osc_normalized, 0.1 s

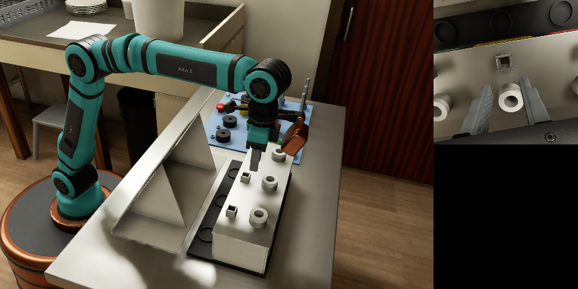R 805 -167 184, -3 -1 -100, -6 100 -1, 34. Base. Camera 914 -887 748, -23 78 -58, 95 31 3

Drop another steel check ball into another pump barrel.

[-0.045, 0.142, -0.007, -0.003, 0.012, 0.018, 0.38, 0.000, 0.000, 0.000]
